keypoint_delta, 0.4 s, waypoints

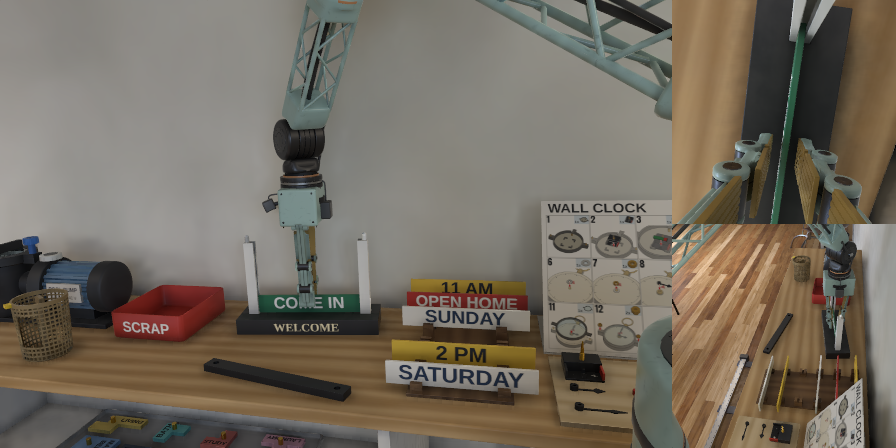R -82 387 1152, 0 100 0, 14 0 99, 26. Camera 463, -1 20 98, 100 5 0

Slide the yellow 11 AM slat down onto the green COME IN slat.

R500488500500499500500499500
